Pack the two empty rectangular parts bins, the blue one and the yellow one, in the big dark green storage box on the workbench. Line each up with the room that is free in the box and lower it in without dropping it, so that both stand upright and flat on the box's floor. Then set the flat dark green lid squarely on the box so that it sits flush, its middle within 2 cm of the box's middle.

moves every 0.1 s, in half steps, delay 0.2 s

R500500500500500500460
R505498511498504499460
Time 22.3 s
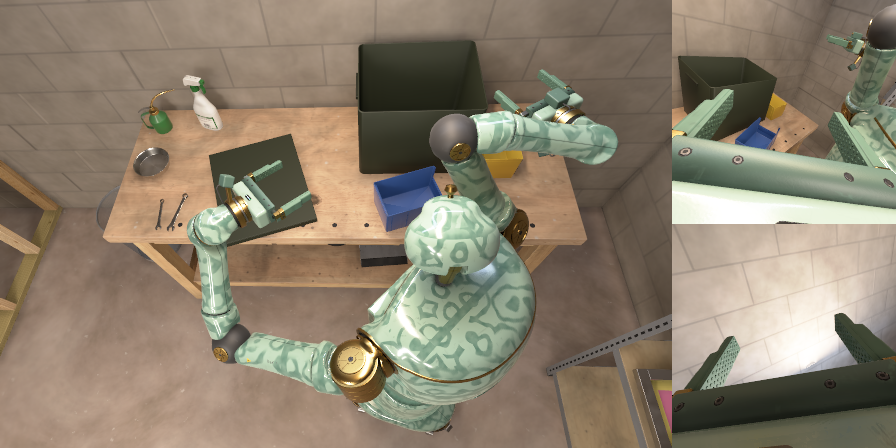C561 R597669432455507589411503454110e552653379 L470687384579507560561492421110e428737302

R509494531496512499460
R513490555495522497472
R515488574492528494500
R514488587493532489500
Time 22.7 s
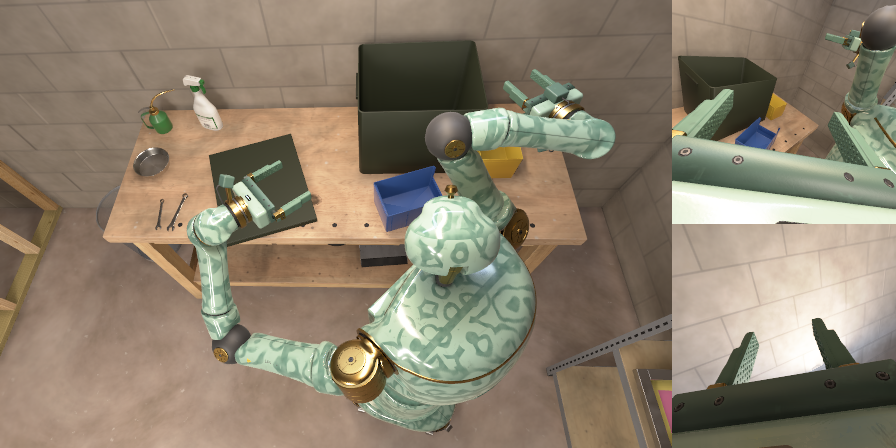C561 R599668439463510592407503462044e548657386 L470687384579507560561492421110e428737302

R511490594497536488500e453590589 L502498500
R508492595501536485500e455606588
R502494596504534483500e463616580
R493498596508532480500
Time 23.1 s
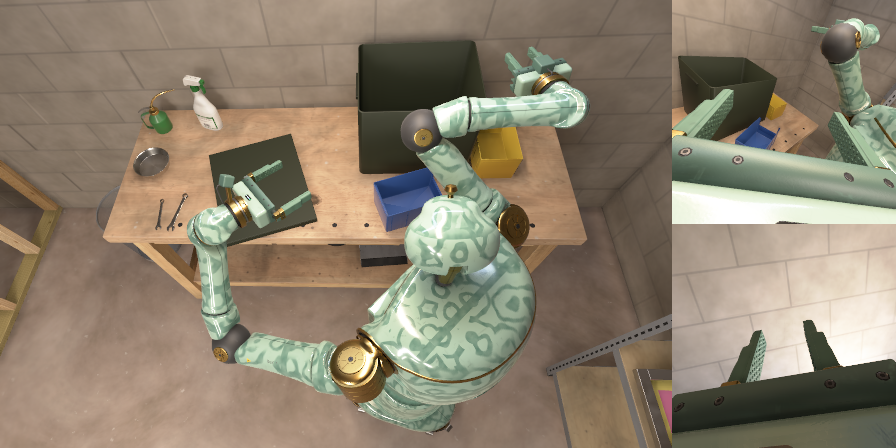C561 R602666459488516598401511487044e538675404 L470686384579507560561492421110e428737302

R485502596512530479500
R474508592517526476500
R465514590520522473500e497654540
R454524587522514472500e506656527
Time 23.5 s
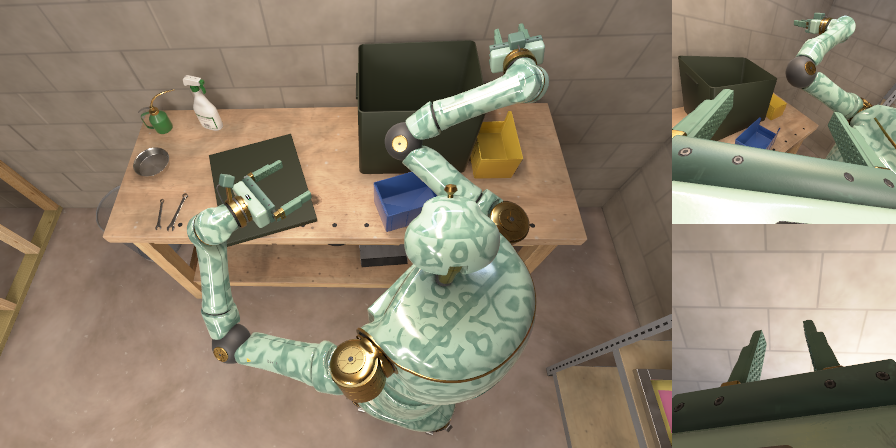C561 R599667480513509599404527510044e533703417 L470687384579507560561492421110e428737302

R442530579527508473500e517652512
R432538569529502473500e524650498
R423546559527494475500e532638488
R417556548526486478500
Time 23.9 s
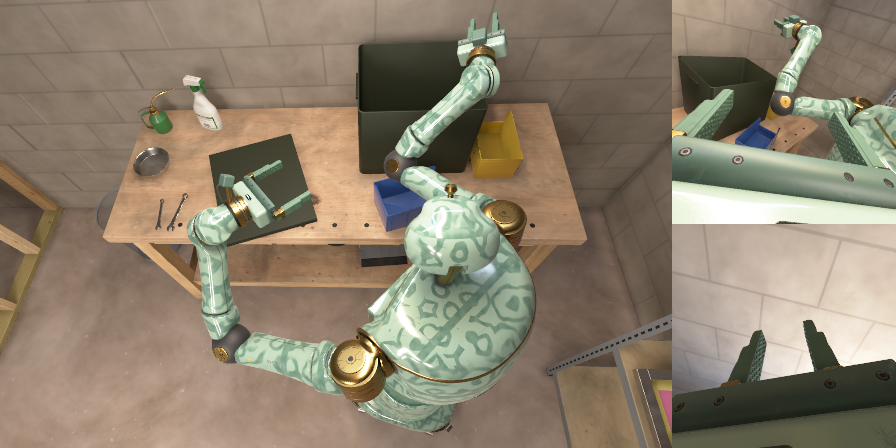C561 R587674497520487597412542523044e536736420 L470687384579507560561492421110e428737302

R412560537526480480500
R411562523523474482500
R408562511519468485500e560594474
R410560502514466489500e567582478
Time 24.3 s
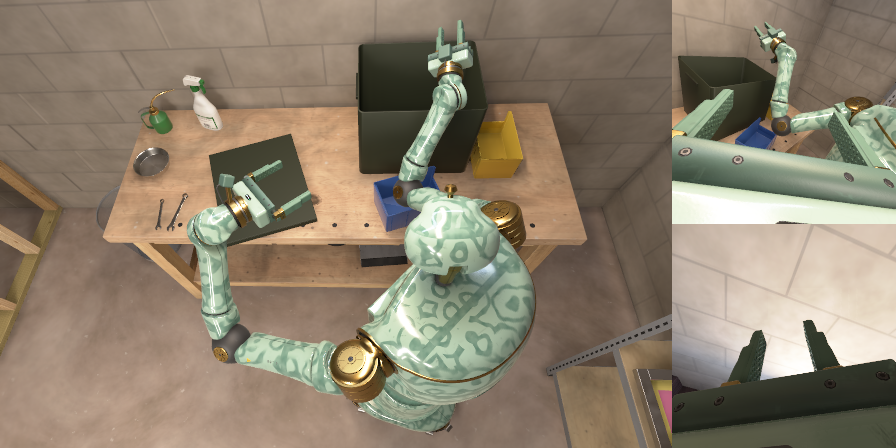C561 R568686505503468595417551520044e545761414 L470687384579507560561492421110e428737302

R412558494510464490500
R415554487506462492500
R415552481503462493500
R416548476500460492500
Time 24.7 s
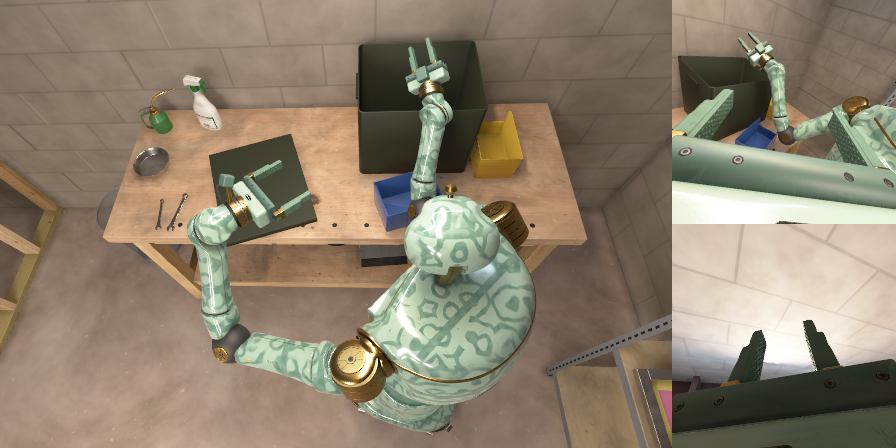C561 R549699505477461589417556503044e558776410 L470686384579507560561492421110e428737302

R420546473498460490500
R425546470494462491500
R426544466492462492500e557514505
R430544463491464490500
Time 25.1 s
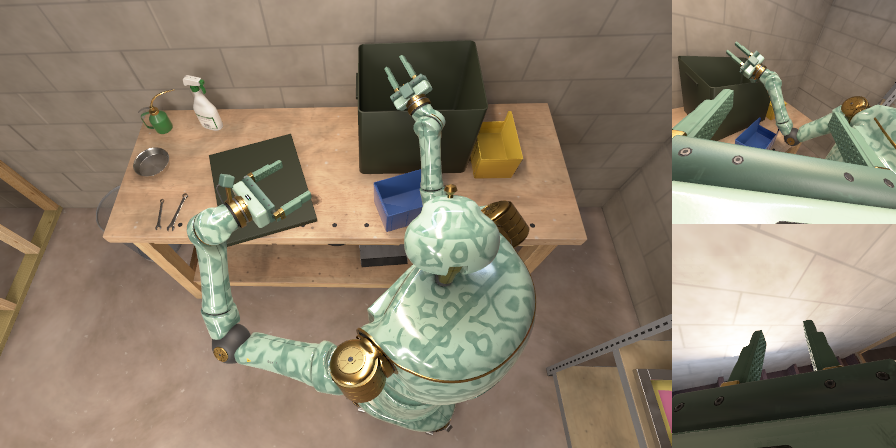C561 R531710499450464579423560479044e570782408 L470686384579507560561492421110e428737302

R433546460491464488500
R437546457489464486500
R441546456488466484500
R445548455486466485500
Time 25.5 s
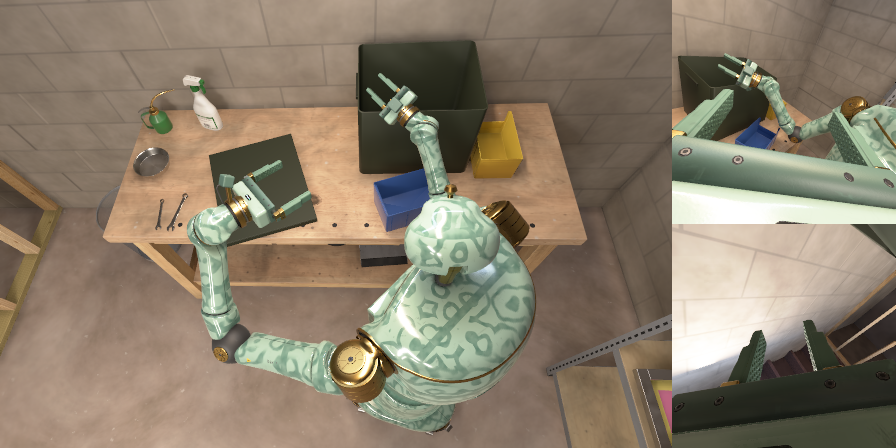C561 R516720491428475565437563455044e581784409 L470687384579507560561492421110e428737302

R450550454486466483500
R459552454485468481500
R465554455485470481500
R469556454485470479500
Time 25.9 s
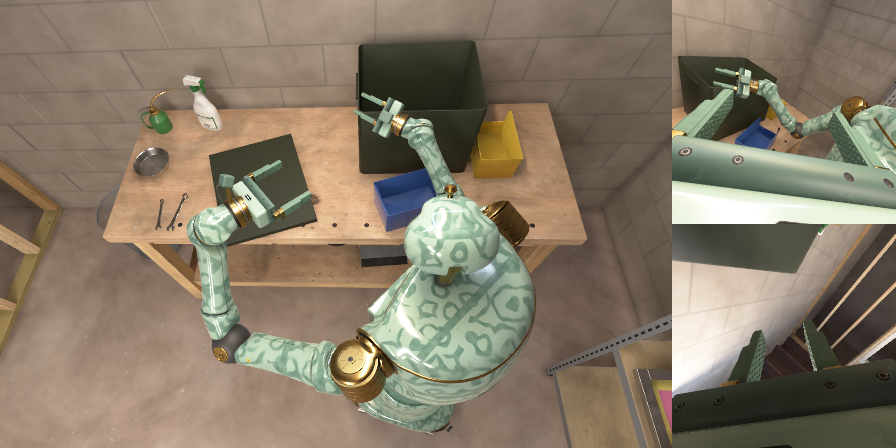C561 R505731481412490547458564435044e589783412 L470687384579507560561492421110e428737302

R477558454484472477500
R486560456482474477500
R492562459482474477500
R501564461482476475500
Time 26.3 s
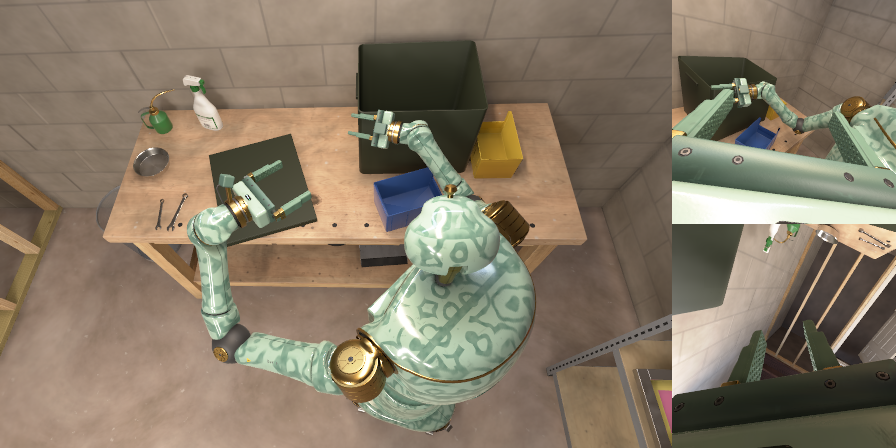C561 R499745471404510528483560421044e596780415 L470687384579507560561492421110e428737302

R508564463480478476500
R517564465480480476500
R523564468480482474500
R533564474477484472500
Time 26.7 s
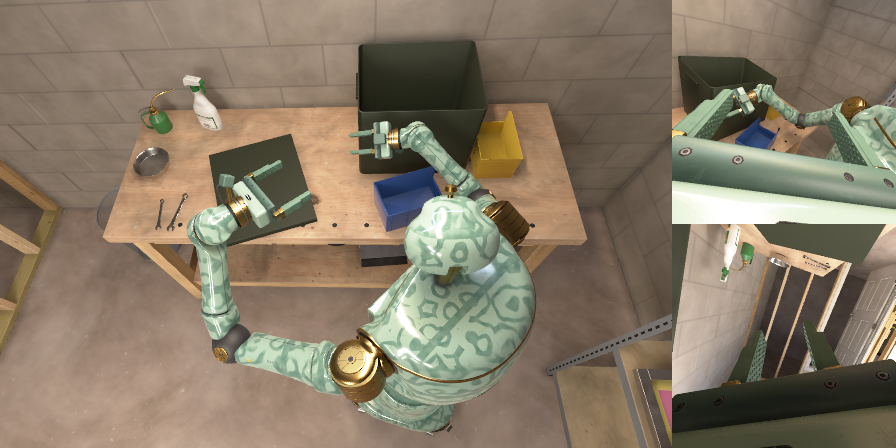C561 R501759463405530509507548413044e603776418 L470687384579507560561492421110e428737302

R542564478477486472500e531478511
R552562484475488473500
R557560487473492473500
R564556493475496473500
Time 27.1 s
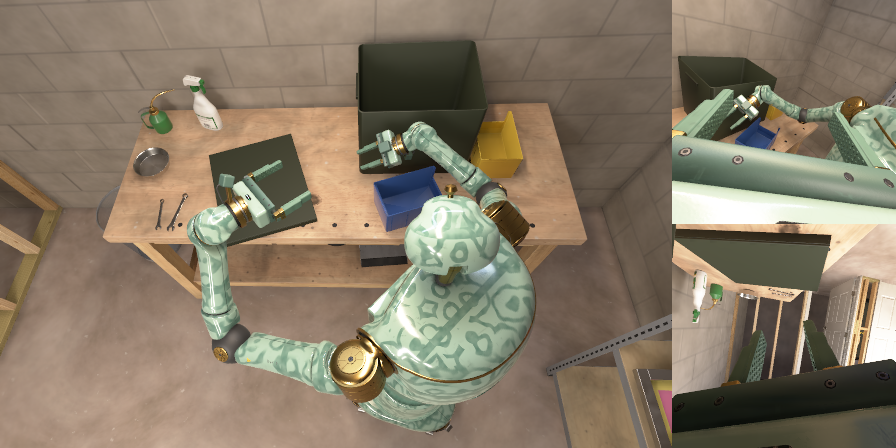C561 R509773458413549492525529408044e611771421 L470686384579507560561492421110e428737302

R567550499475500473500
R562542502479502478500
R550530505482504484500
R533518503489504488500
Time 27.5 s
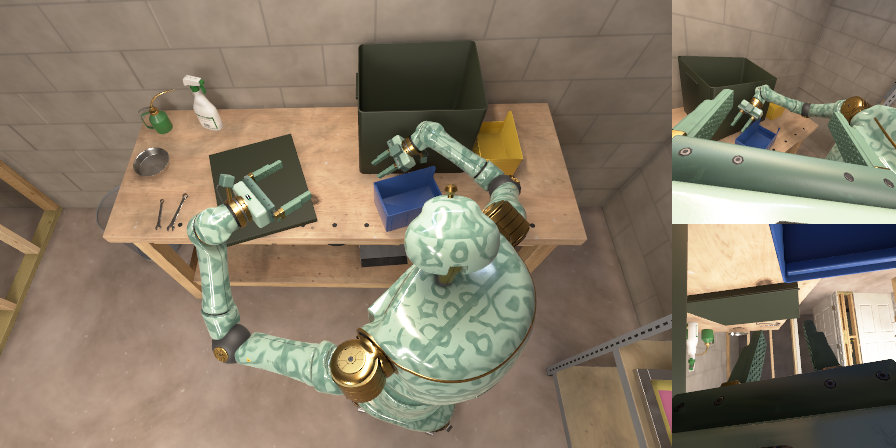C561 R523785457424562481529506405044e619765423 L470687384579507560561492421110e428737302

hold
hold
hold
R500502500e495508497
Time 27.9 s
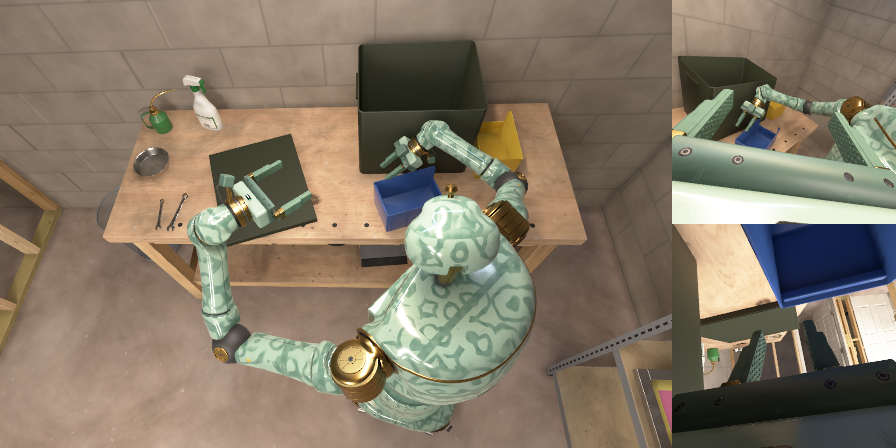C561 R527787458427564479528500404044e622763423 L470687384579507560561492421110e428737302

R502520500500498500500
R501538498
R500548498
R501552498
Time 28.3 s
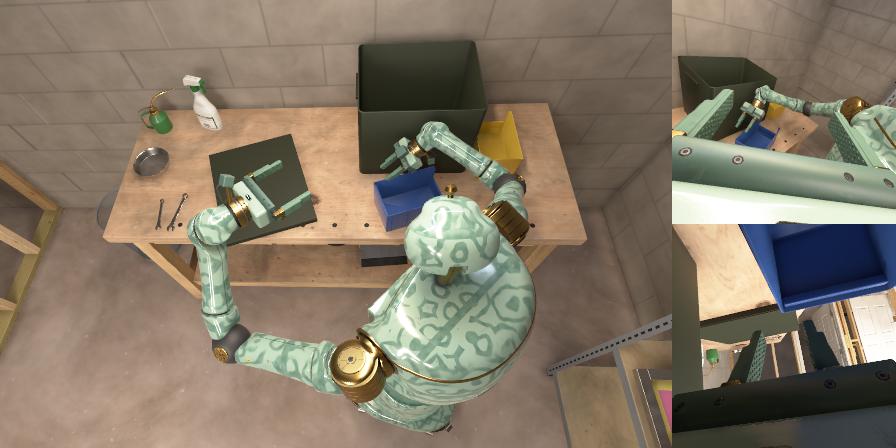C561 R527792458427564478529500404044e621766422 L470687384579507560561492421110e428737302

R501546498
R500534500
R500520500500500500500
hold
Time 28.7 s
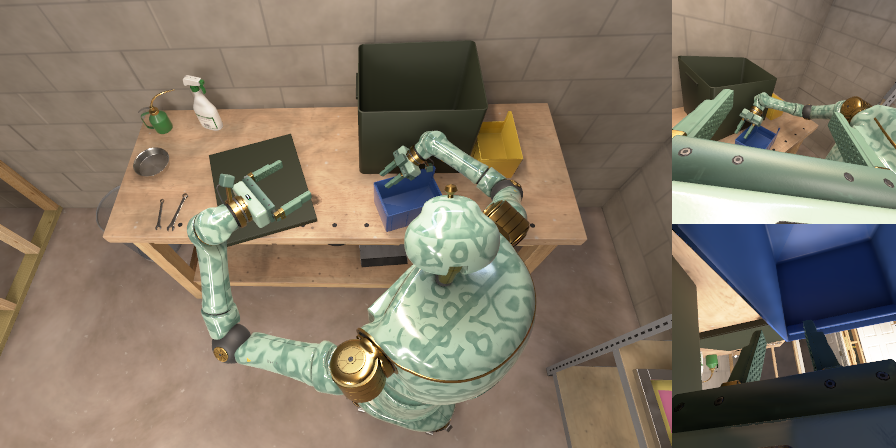C561 R527801458427564478529500404044e619769419 L470686384579507560561492421110e428737302

hold
R502498500500500500460
R502498500500500500460
R500500500500500500460
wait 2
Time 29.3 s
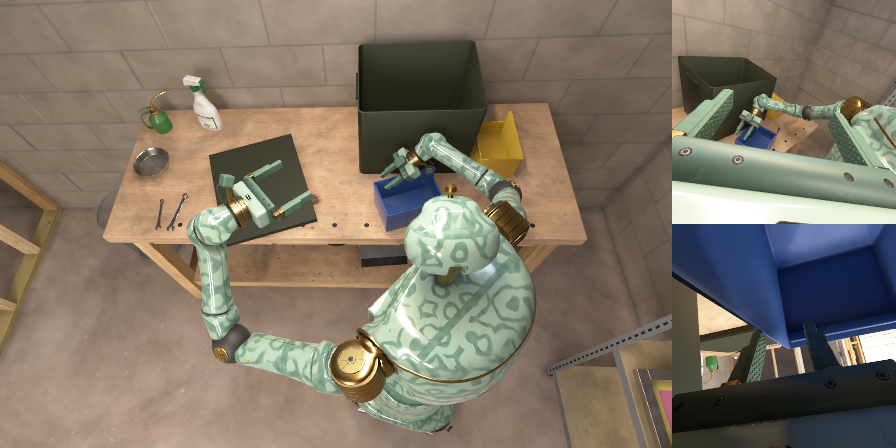C561 R527802458427564478529500404044e619770419 L470687384579507560561492421110e428737302

hold
R501498498500500500478
hold
hold
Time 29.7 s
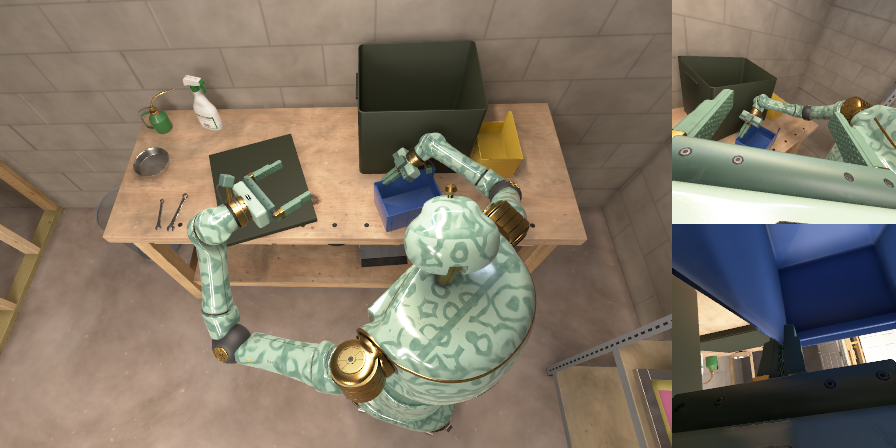C561 R527802458427564478529500404003e619770419 L470687384579507560561492421110e428737302

R500500500
R504500499
R518498498e514502489
R536496494502502501500
R554494492502506501500
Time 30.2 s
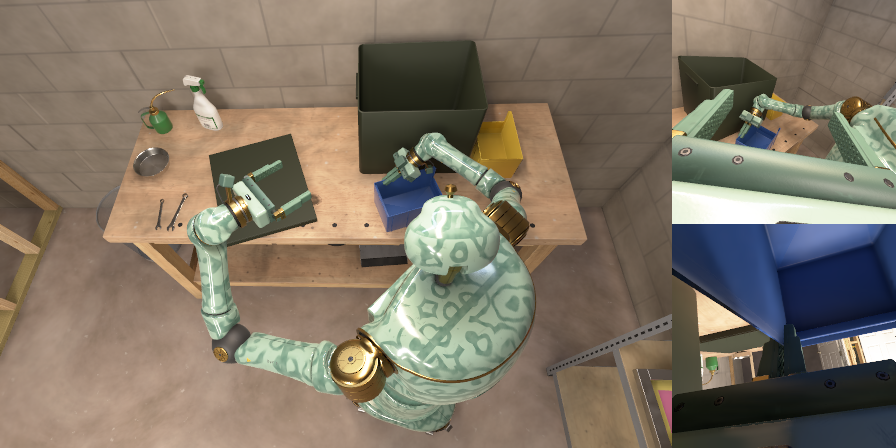C561 R529802457427564478528499404003e620770418 L470687384579507560561492421110e428737302

R572498492502506500500
R586500492500506498500e566480466
R595498492500506498500e565480460
R597498494500508500500
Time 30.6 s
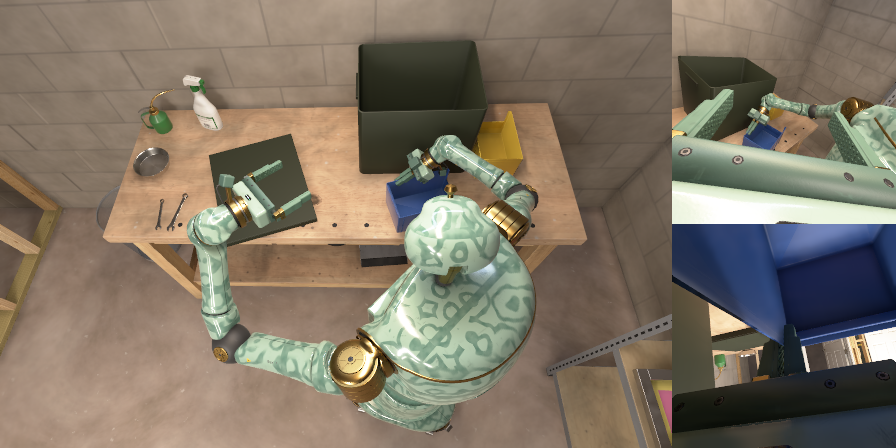C561 R544802456425564482523500403003e633767412 L470687384580507560561492421110e428737302

R598498498500508500500
R598498500500508500500
R600498499500508500500e538490452
R601498501500510500500
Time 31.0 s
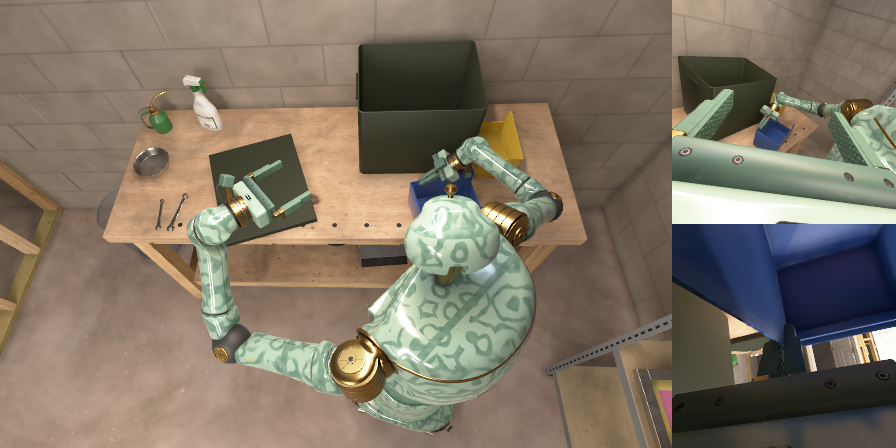C561 R565802456424564487517500401003e645762402 L470686384579507560561492421110e428737302

R599498504500510500500
R597498504498508499500
R599498504498508499500
R600500506500510500500e516492474
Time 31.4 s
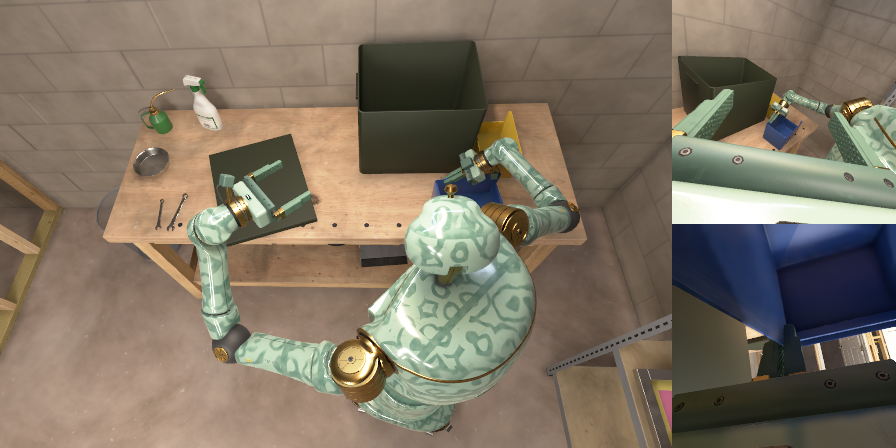C561 R587801457423564493510500400003e652760392 L470686384579507560561492421110e428737302

R600498506500510500500e512494479 L500500498
R600498506498510499500
R598500506498510499500
R588500506498510500500
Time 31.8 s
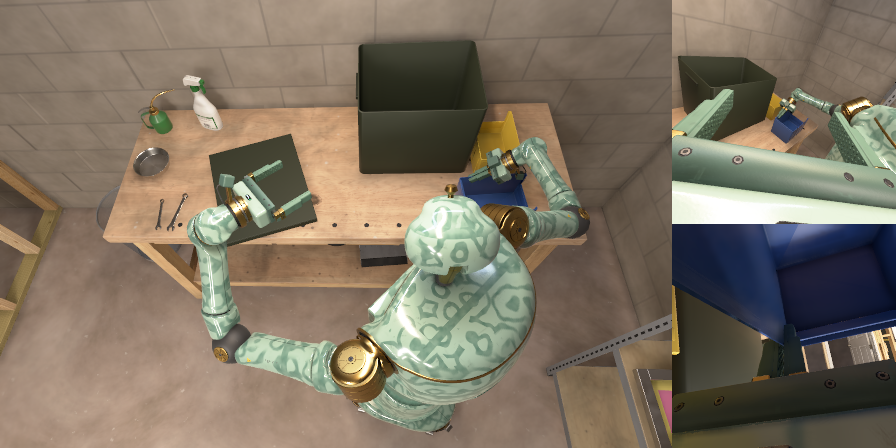C561 R609801458423564498503501400003e655758388 L470687384579507560561492421110e428737302

R575498505498508500500
R548502503
R521504501500502498540
R506504501500502498540
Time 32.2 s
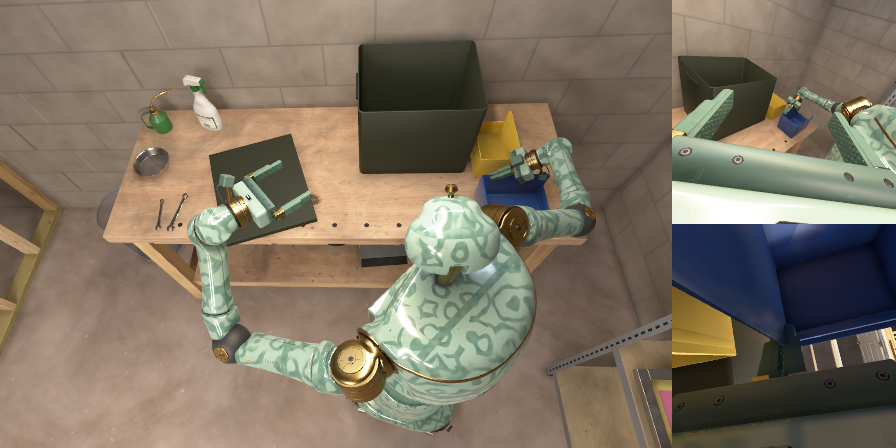C561 R625802459423564502498500400003e657755388 L470687384579507560561492421110e428737302

R502502500500502500524
R500500500500500500500
hold
hold
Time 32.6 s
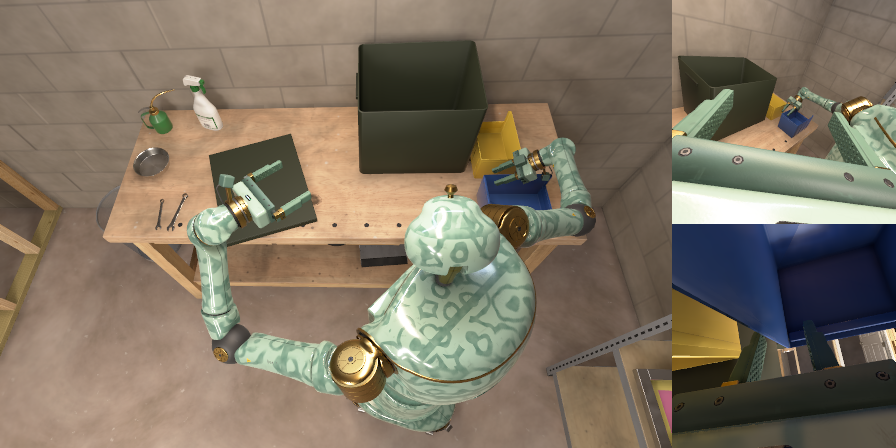C561 R626802460423564503497500400043e657755388 L470687384579507560561492421110e428737302

R500500498
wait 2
L500498500
R500490500e506482501 L500490498e499486496
R500474500e513454503 L501474498e500468490
R502460500e513438503 L501460498e500452490
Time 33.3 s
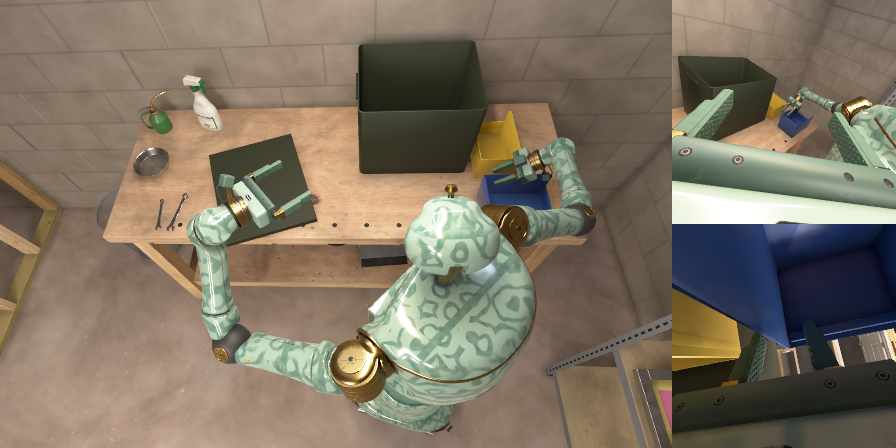C561 R626802460423564502497500400043e657753388 L470686384580507560561492421110e428736302

R501450498e513434501 L501450498e500444492
R500450498e510440500 L500448498e501444494
R500452500e507446503 L500452500e503450495
R500458500e505450503 L500460500e503454495
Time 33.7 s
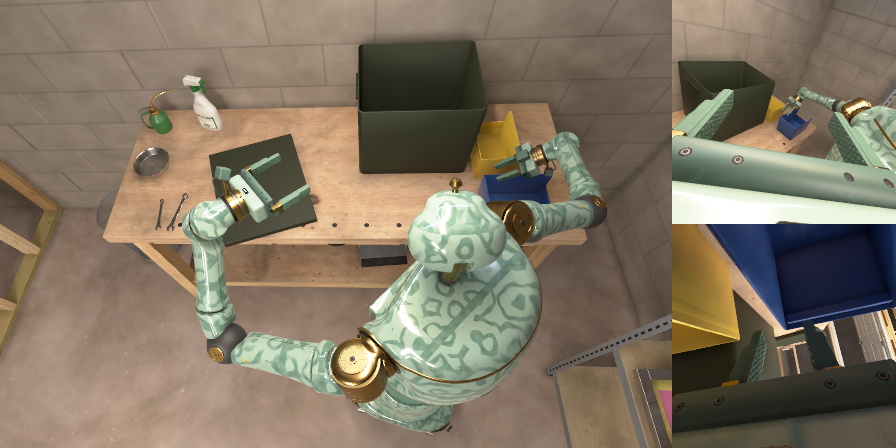C561 R626793459423564502497500400043e660739388 L470677383580507560561492421110e428724300

R500458500e504450501 L500460500e503454493
R500456500e504450501 L500458500e501452494
R500462500e502454501 L500462500e501456494
R500476500e499464504 L498476500e502468491
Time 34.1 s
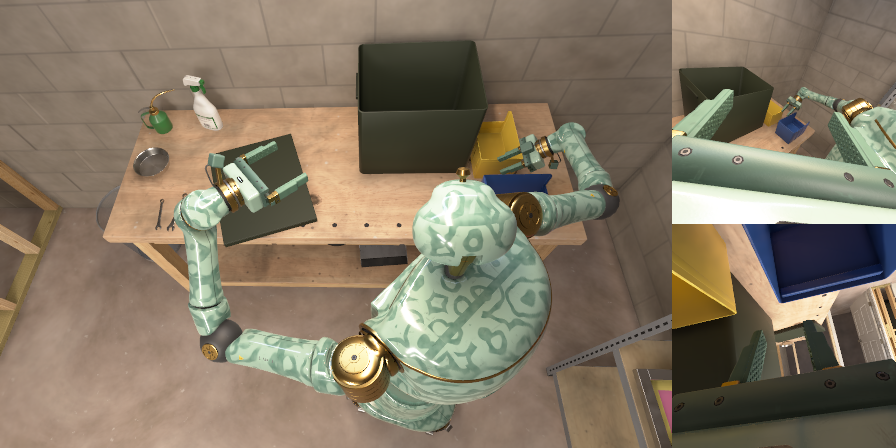C561 R626783460423564502497500400043e661728389 L470667383580507560561492421110e429713299

Re499480502 Le501484494
hold
hold
hold
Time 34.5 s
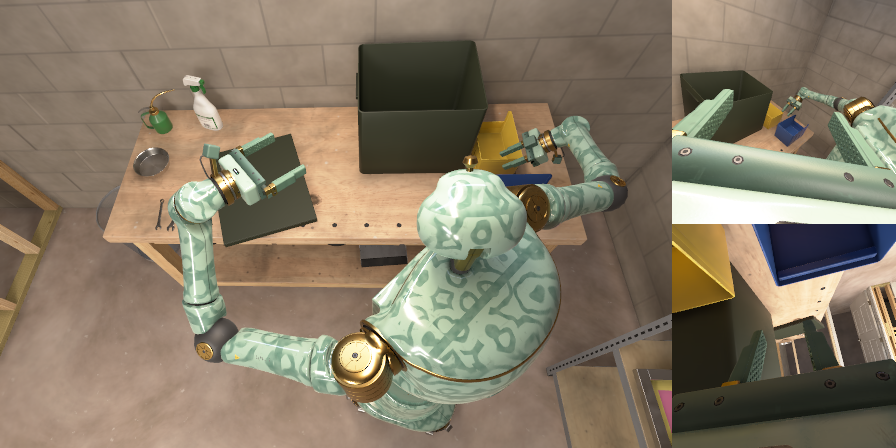C561 R626779460423564502497500400043e661723390 L470663384579507560561492421110e429709297

hold
R481486505500502500500e499508494
R459472509502502500500e496516491
R438456514504504499500e492526485
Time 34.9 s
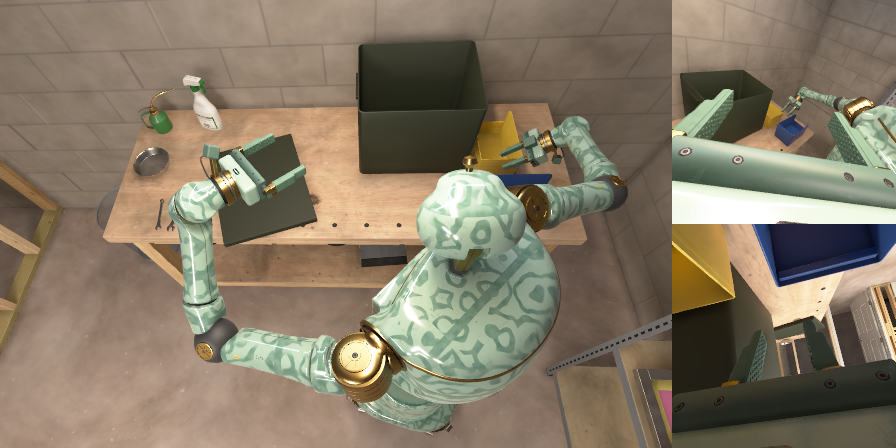C561 R626779460423564502497500400043e661724389 L470663384579507560561492421110e429709298

R424444518504506501500e488532491
R419434515506506501500e493520496
R418426511506506501500e500498502
R419424506506506499500e504486509
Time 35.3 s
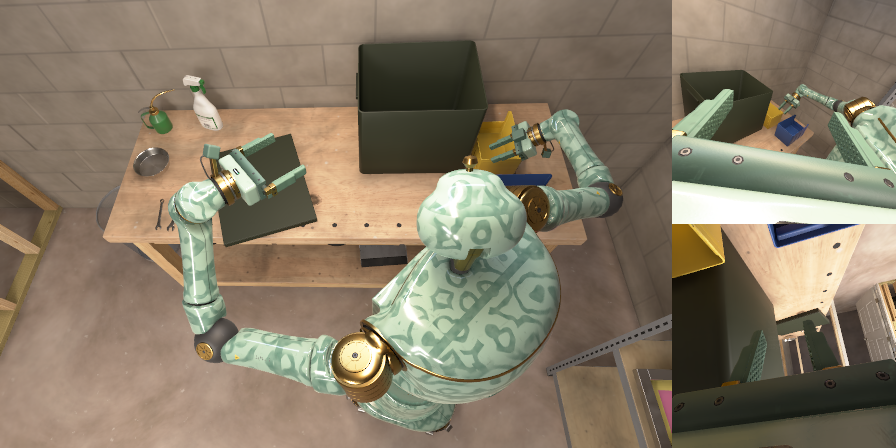C561 R611768463424564507493503400043e659729387 L470663384579507560561492421110e429709298

R421422506508504498500
R426420509510502498500
R429418514507500496500
R430420526507496496500
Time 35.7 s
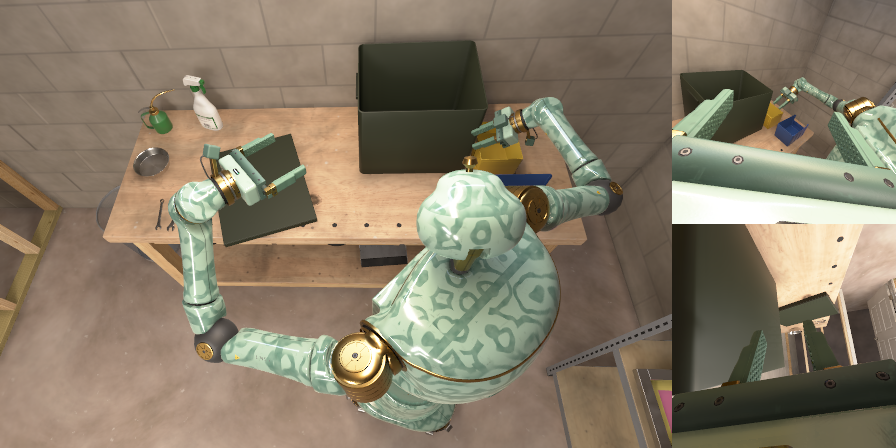C561 R594752464425565513490509401043e660725391 L470663384579507560561492421110e429709298

R431428541505492495500
R433440555499490496500
R431452565496492499500
R427466566492494502500
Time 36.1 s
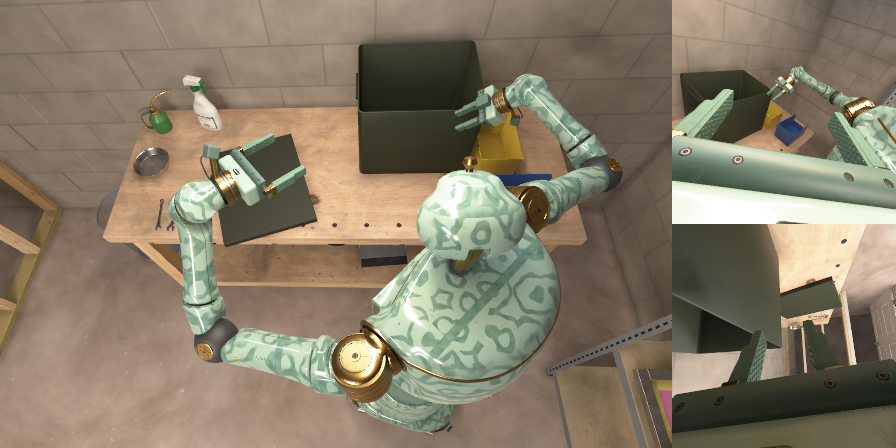C561 R578735471427567513494513401043e655712408 L470663384579507560561492421110e429709298

R428478560489498505500
R444500542488502509500
R463518525490502509500
R484516512493502506500
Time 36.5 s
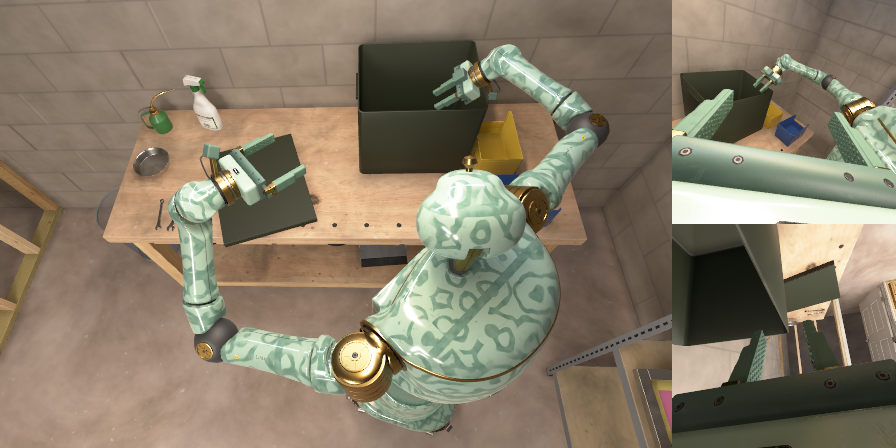C561 R562729485426567504498504400043e643694424 L470663384579507560561492421110e429709298

hold
hold
R502500500
R500504500
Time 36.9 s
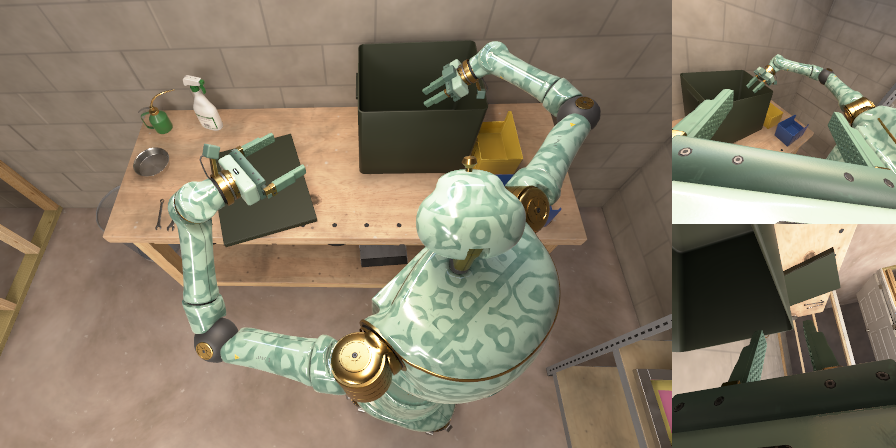C561 R558732487424564502497500400043e640692426 L470663384579507560561492421110e429709298

R500520502
R502538501
R502550500
R502552500
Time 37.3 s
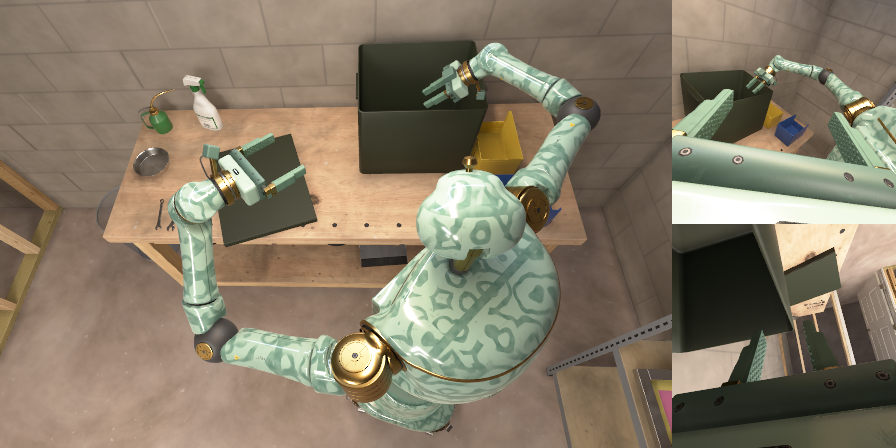C561 R558735487424564502497500400043e640692426 L470663384579507560561492421110e429709298

R502546500502500500500
R500534498
R500516498
R502504500
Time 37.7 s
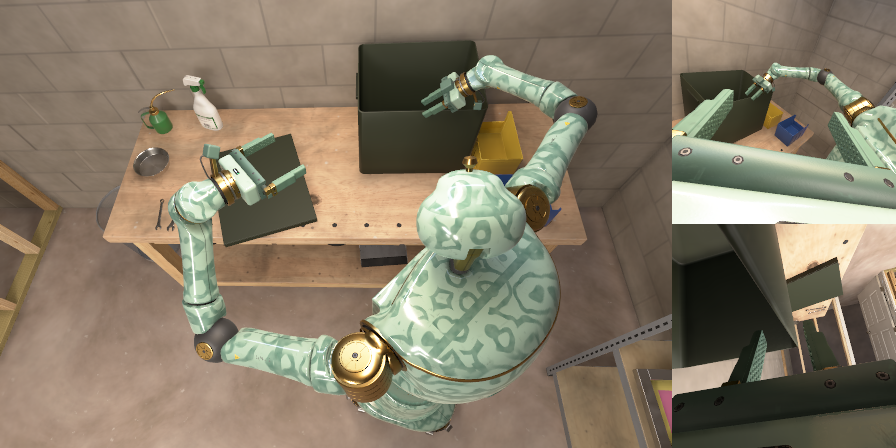C561 R559746487423564502497500400043e639693427 L470663384579507560561492421110e429709298

R502500500
R501500498500500500460
R500498498500500500460
R500498500500500500473
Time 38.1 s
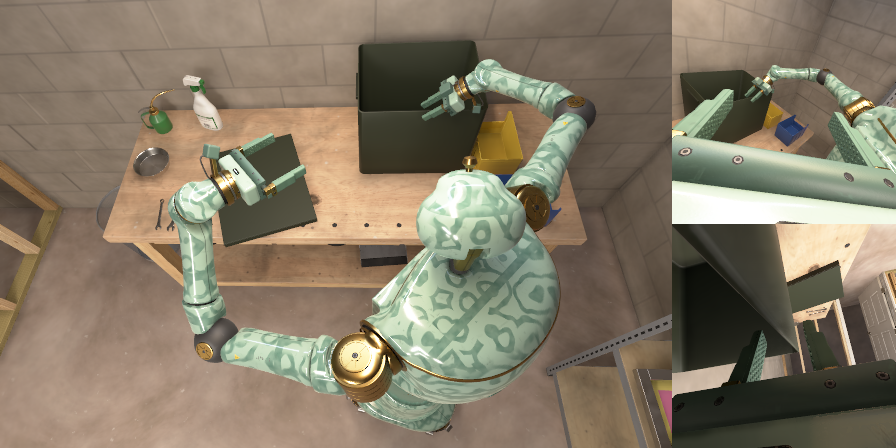C561 R559747487424564503497500400041e639693427 L470663384579507560561492421110e429709298

hold
R500498498
R497498486
R495498470
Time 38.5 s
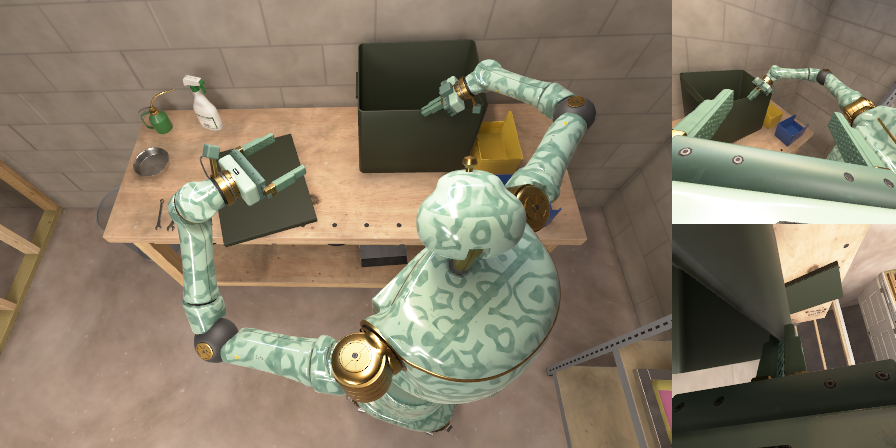C561 R559747487424564502497500400004e639693427 L470663384579507560561492421110e429709298

R493498452
R492498438
R489498425500496500500
R486498413
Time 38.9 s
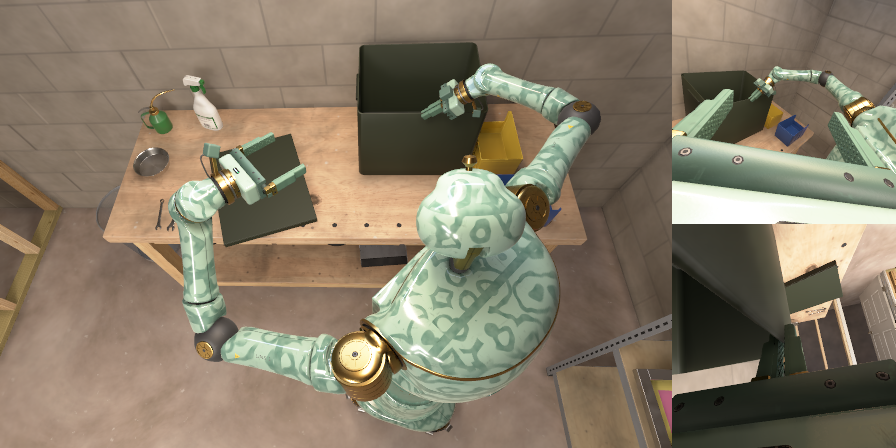C561 R558747481424564504495500400004e645698422 L470663384580507560561492421110e429709298

R486496413
R488494414
R488494423
R489494437
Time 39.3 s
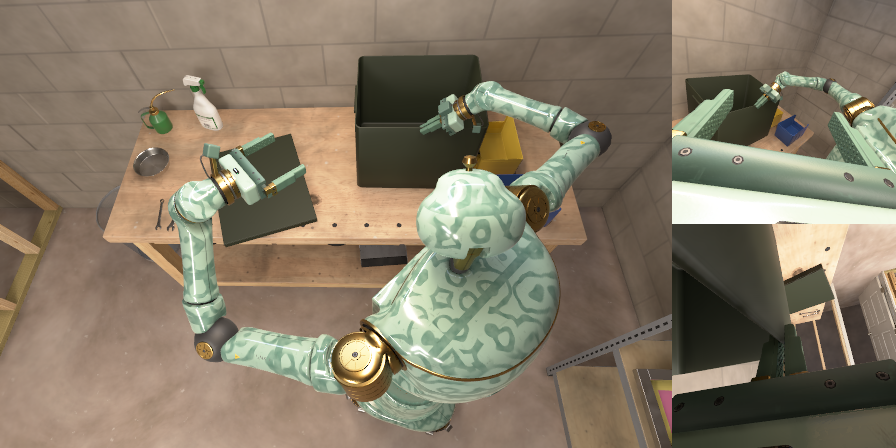C561 R555747464424565504495500400004e652707413 L470663384579507560561492421110e429709298

R493496461
R497498480501496504540
hold
R499500496
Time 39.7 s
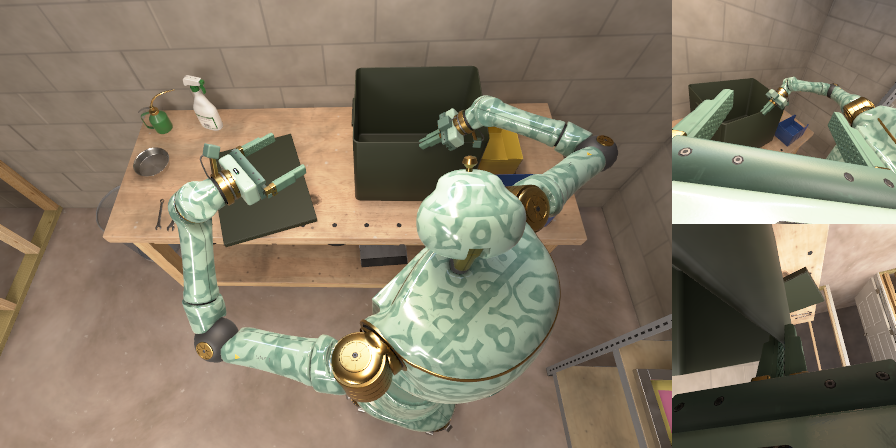C561 R554747453424565503496500400004e655710409 L470663384579507560561492421110e429709298

hold
R500500500500500500500
hold
hold
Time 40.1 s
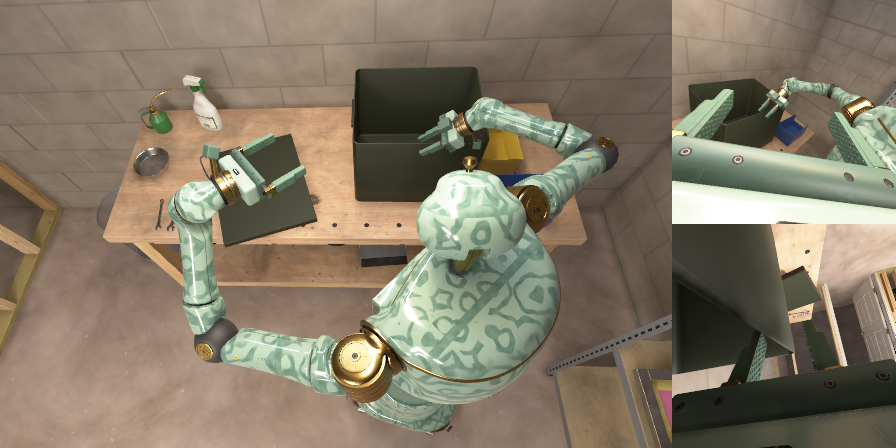C561 R554747452423564502497500400044e655710409 L470663384579507560561492421110e429709298

hold
R502478500
R502454500
R513436501502498501500
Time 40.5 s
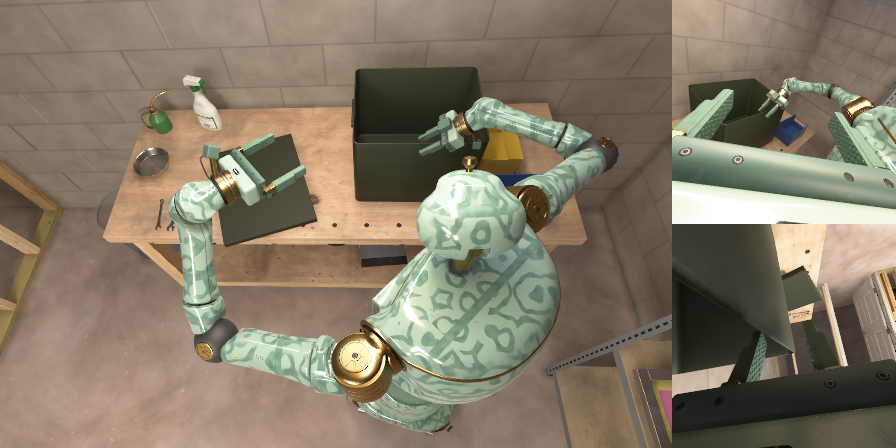C561 R554745452423564503497500400044e655710409 L470663384579507560561492421110e429709298

R530428505505494505500
R560440509505492505500
R586458509507492503500
R600474508508492500500
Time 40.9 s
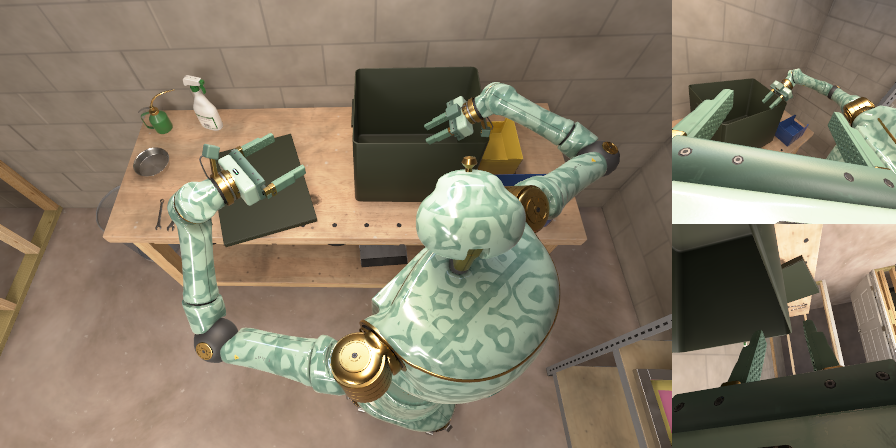C561 R561732453422562502500503400044e657713406 L470663384579507560561492421110e429709298

R604486505510492498500
R605496502509494494500
R606504498510496490500
R606516496511496485500
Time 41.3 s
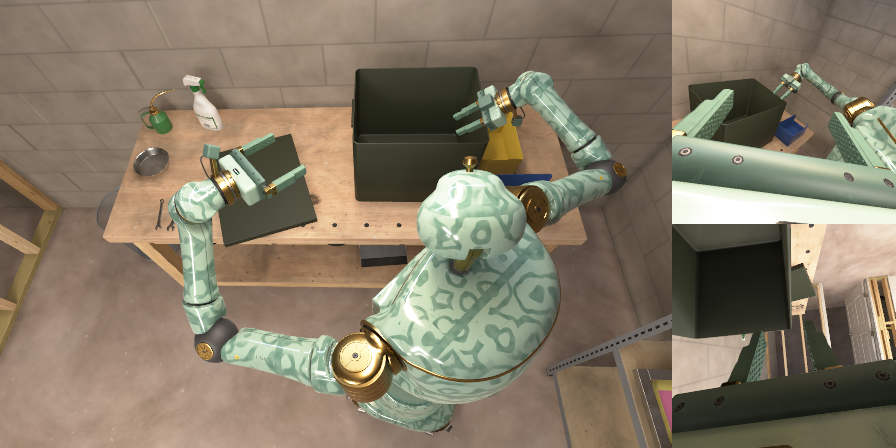C561 R583728455423563503505511401044e661718396 L470663384579507560561492421110e429709298

R605528492510498481500e507518461
R602540489509500477500e505522460
R596552490508502473500
R590566491505504470500
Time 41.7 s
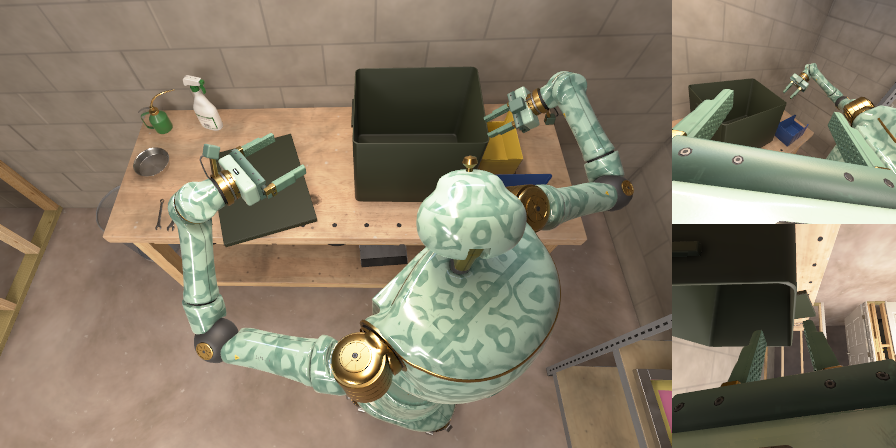C561 R606733454431572508508518402044e663722386 L470663384579507560561492421110e429709297

R586576492504506466500
R579584496502508465500e498520472
R574588501498510466500e494524483
R567590507496510464500e492522494
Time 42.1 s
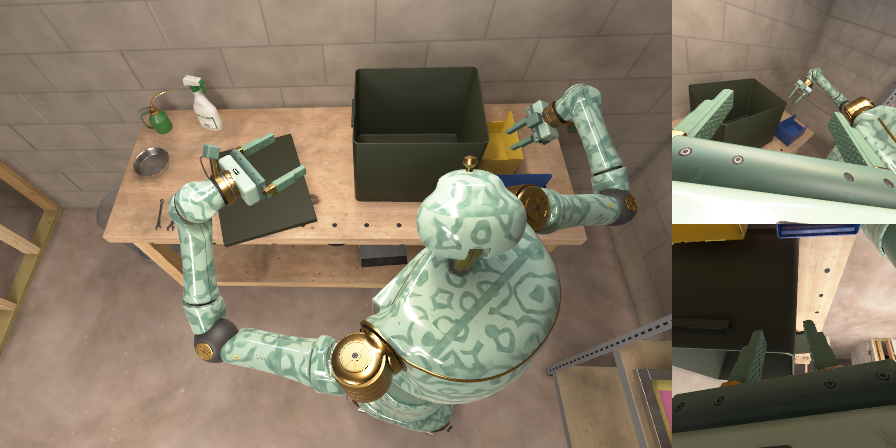C561 R625749452451586513508520402044e663726378 L470663384579507560561492421110e429709297

R562592512493510463500e491518504
R555592518490510465500e489516515
R552592519488510466500e487514525
R543590519486510468500
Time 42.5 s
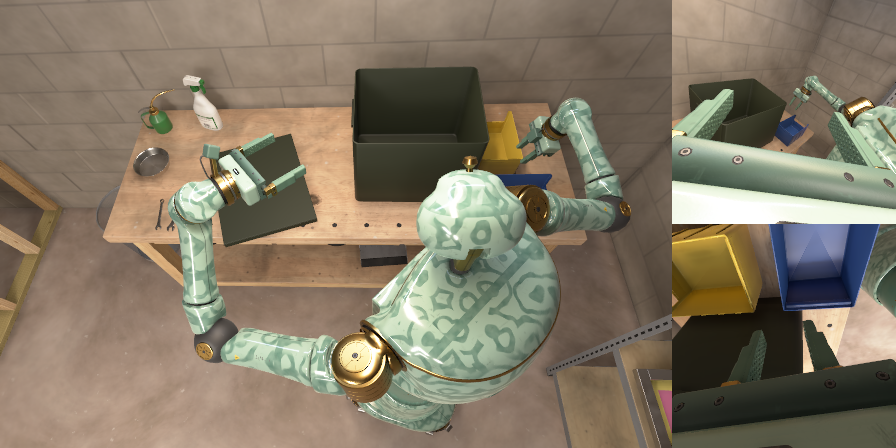C561 R639769455475596511505513401044e661730379 L470663384579507560561492421110e429709298

R535584517487510470500
R525568511488508476500
R515550505492506483500
R506526501496504491500
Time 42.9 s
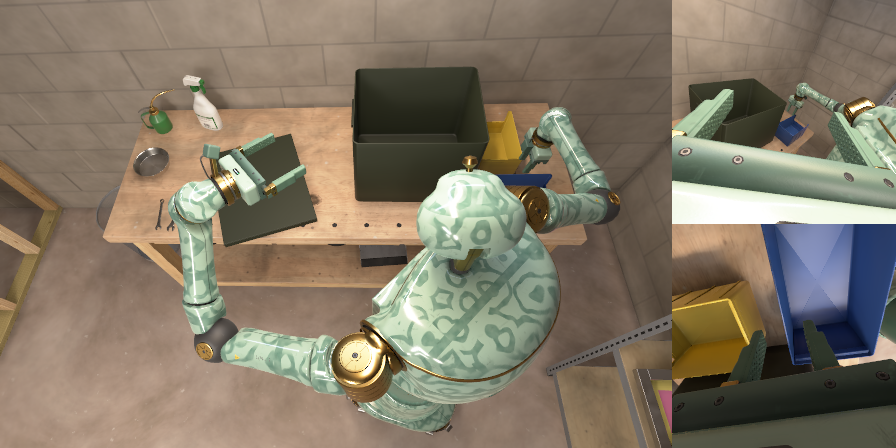C561 R646787459496600502500502400044e659732386 L470663384579507560561492421110e429709298

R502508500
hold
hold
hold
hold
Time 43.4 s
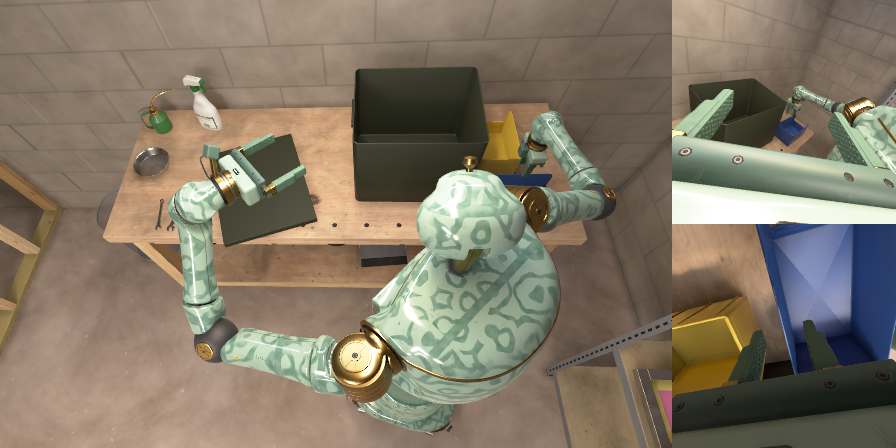C561 R647791459500600500498500400044e658732388 L470663384579507560561492421110e429709298

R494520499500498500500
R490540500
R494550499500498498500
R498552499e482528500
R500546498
